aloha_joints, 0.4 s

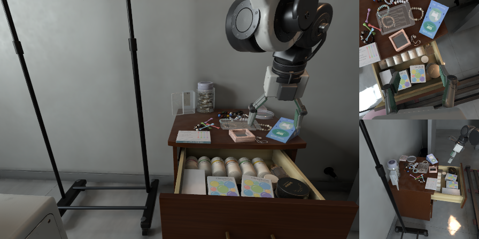R joints 54 42 141 14 76 -46, 496 -549 248, 34 -6 -94, -17 -99 0, 100. Torso joints 94. Base. Camera 0 -345 441, 93 10 -35, 9 -100 -3
[0.950, 0.737, 2.470, 0.249, 1.326, -0.809, 0.79, 0.094, 0.000, 0.000, 0.000]

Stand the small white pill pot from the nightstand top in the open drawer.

done
